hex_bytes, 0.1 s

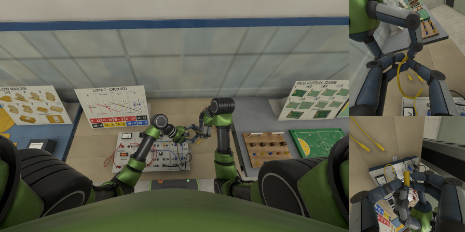R 146 698 258, -21 86 -46, 7 -45 -89, 17, tips 0 -18 128, 12 16 130, -12 16 130. L 129 695 262, 91 37 21, 2 45 -89, 0, tips 0 7 143, 12 -13 146, -12 -2 143. Base. Head 0 62. Camera 905, 0 88 47, 100 0 0

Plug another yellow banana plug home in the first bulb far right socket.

800800800800800800D26800800800800800800800800800800800800800800800FFF8008058118007FA80C800800800800800800800800
